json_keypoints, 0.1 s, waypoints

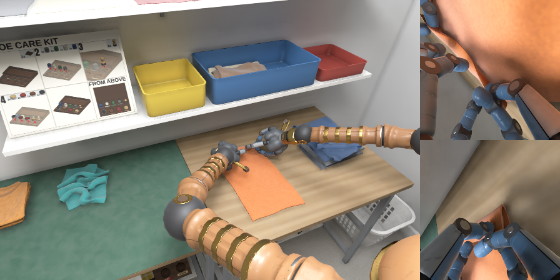R 979 -75 38, 68 35 -65, -69 0 -72, 1, tips 0 -4 175, -20 0 142, -1 16 178, -62 0 179. L 969 99 27, 68 -34 -65, -69 0 -72, 2, tips 0 2 173, 62 0 179, 0 -19 179, 21 0 142. Base. Camera 79 498 920, 73 -26 -64, -33 -94 1
{"right": {"points": [898.3, -116.0, 115.8, 986.6, -74.5, 45.0, 972.2, -74.5, 30.1], "thumb": [0.0, -3.9, 174.6], "index": [-20.4, 0.0, 141.7], "middle": [-1.3, 16.4, 178.2], "ring": [-62.1, 0.2, 179.1]}, "left": {"points": [887.4, 139.6, 105.5, 961.3, 98.7, 19.6, 976.2, 98.7, 35.1], "thumb": [0.0, 1.8, 173.3], "index": [62.4, 0.3, 178.7], "middle": [0.1, -19.3, 178.9], "ring": [20.5, 0.1, 141.8]}, "base": [0.0, 0.0, 0.000]}

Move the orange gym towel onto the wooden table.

{"right": {"points": [898.0, -116.5, 116.0, 989.9, -75.0, 49.1, 968.1, -75.0, 26.5], "thumb": [0.0, -15.0, 175.5], "index": [-20.3, 0.0, 141.9], "middle": [-0.3, 17.4, 179.2], "ring": [-62.5, 0.2, 179.2]}, "left": {"points": [887.4, 139.6, 105.7, 961.8, 98.7, 20.3, 975.6, 98.7, 34.7], "thumb": [0.0, -4.6, 168.8], "index": [62.5, 0.3, 178.6], "middle": [-0.1, -6.6, 172.2], "ring": [20.3, 0.1, 142.1]}, "base": [-0.1, -0.1, 0.000]}
